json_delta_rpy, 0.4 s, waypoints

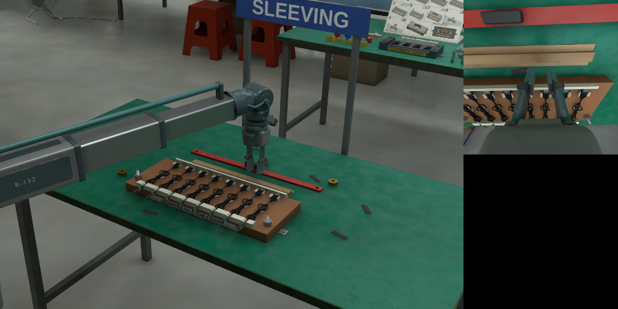R 900 193 66, 0 0 -100, 56 -83 0, 23. Base. Camera 186 -1218 903, 37 81 -45, 91 -41 1

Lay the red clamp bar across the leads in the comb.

{"arm": {"position": {"x": 42.6, "y": 96.0, "z": -5.6}, "rotation": {"roll": 0.0, "pitch": 0.0, "yaw": -0.4}}}
